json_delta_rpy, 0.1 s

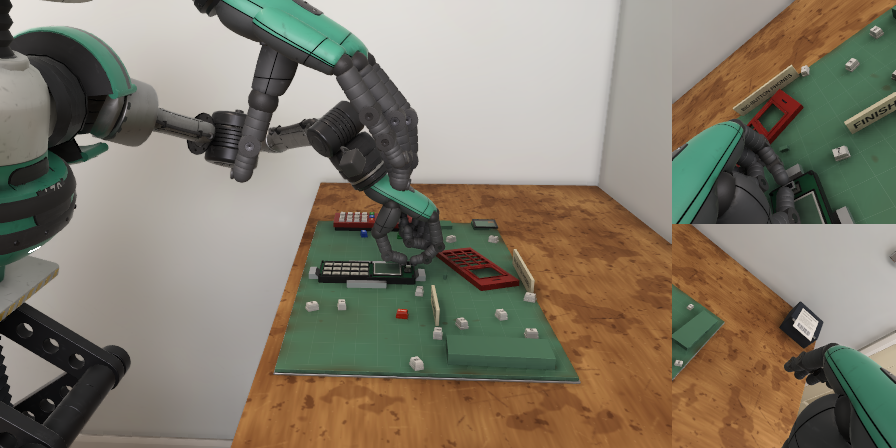R 496 -249 255, 0 0 -100, 100 0 0, 96, tips 15 -12 123, 21 106 124, 4 106 125, -13 107 122, -28 104 102. L 587 144 22, 0 -2 -100, -100 -8 0, 0, tips 17 -36 106, 19 -54 108, 7 -43 67, -10 -41 60, -22 -40 54. Base. Camera 540 -726 365, -6 95 -31, 100 7 0

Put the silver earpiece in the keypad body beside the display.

{"left": {"position": {"x": -0.8, "y": -0.5, "z": -1.6}, "rotation": {"roll": -0.5, "pitch": 0.3, "yaw": 0.0}}}
